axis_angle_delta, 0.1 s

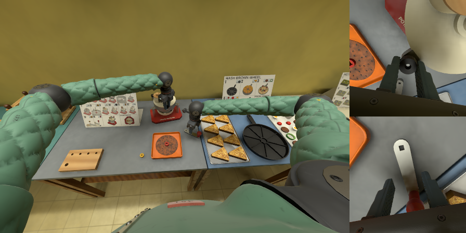R 584 -262 59, 0 0 -100, 71 -71 0, 45. L 740 -117 174, -1 0 -100, 64 -77 0, 26. Base. Head -14 47. Camera 141 -24 738, 65 -16 -74, -24 -97 0

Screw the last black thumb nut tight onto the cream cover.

right position: 0.0 0.0 0.0
left position: 0.1 0.2 -0.3; rotation: 0.00 -0.02 -1.00 28.0; gripper: 0.0
base: 0.0 0.0 0.0
